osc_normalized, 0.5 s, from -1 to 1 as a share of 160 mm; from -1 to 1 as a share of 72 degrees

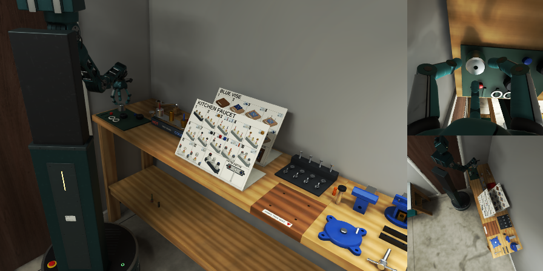R 590 -99 69, 0 0 -100, -94 -34 0, 57, tips 0 -37 152, 32 18 153, -32 18 152. Base. Camera -1285 -526 791, 89 -6 -45, -4 -100 5

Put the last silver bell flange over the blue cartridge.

[-0.005, -0.004, -0.119, 0.000, 0.000, 0.000, 0.22, 0.000, 0.000, 0.000, 0.000, 0.000, 0.000, 0.000, 0.000, 0.000, 0.000, 0.000, 0.000]
